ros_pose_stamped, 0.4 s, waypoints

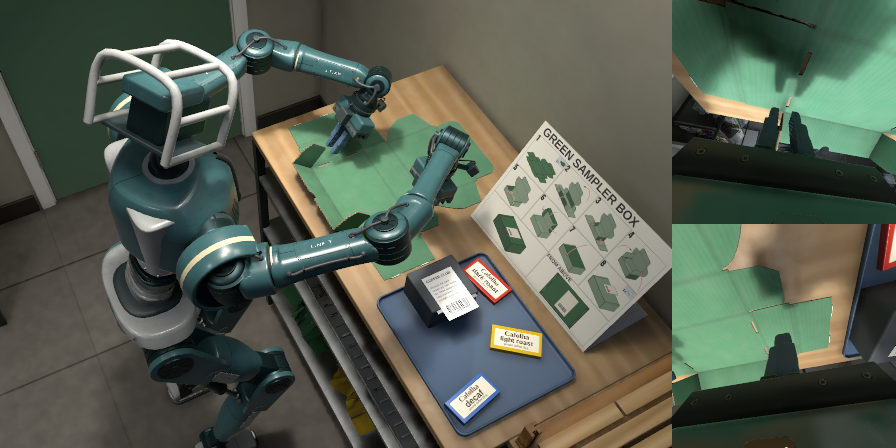R 542 -156 89, -27 0 -96, -1 -100 0, 0. L 472 134 52, -55 1 -83, -2 -100 0, 16. Base. Camera -161 -985 1490, 30 51 -81, 88 -47 3
right_pose: {position: {x: 0.5418, y: -0.1561, z: 0.0889}, orientation: {x: -0.991, y: 0.004, z: 0.137, w: 0.002}}
right_gripper: {position: 0.0000}
left_pose: {position: {x: 0.4722, y: 0.1336, z: 0.0521}, orientation: {x: -0.957, y: 0.007, z: 0.290, w: 0.003}}
left_gripper: {position: 0.0162}
base: {forward: 0.0000, left: 0.0000, turn_left: 0.000}

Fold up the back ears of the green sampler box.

right_pose: {position: {x: 0.5751, y: -0.1791, z: 0.0651}, orientation: {x: -0.998, y: 0.003, z: 0.056, w: 0.005}}
right_gripper: {position: 0.0002}
left_pose: {position: {x: 0.5358, y: 0.1760, z: 0.0740}, orientation: {x: -0.988, y: 0.007, z: 0.155, w: 0.003}}
left_gripper: {position: 0.0002}
base: {forward: -0.0001, left: -0.0001, turn_left: 0.000}
